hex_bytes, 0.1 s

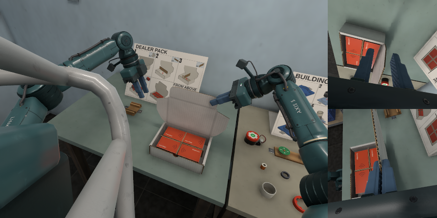R 194 369 503, -70 64 31, 40 0 92, 2. L -69 404 597, 34 93 -13, 35 0 94, 30. Base. Camera 1387, 2 63 77, 100 -4 0

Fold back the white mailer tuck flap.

8067D07F07B67F07A2FFB800800800800800800BA0800800800
